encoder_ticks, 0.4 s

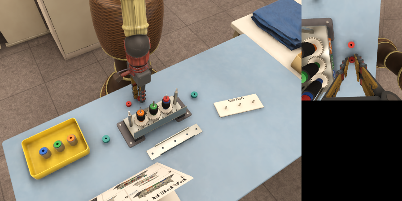R joints -2 20 43 94 0 23 -112, 532 18 23, 0 0 -100, -92 -40 0, 20. Torso joints 262. Base. Camera 1100 -4 817, -56 6 -82, 12 99 0
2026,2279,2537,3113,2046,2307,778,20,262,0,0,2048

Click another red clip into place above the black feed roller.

2026,2266,2535,3121,2045,2312,779,12,262,0,0,2048
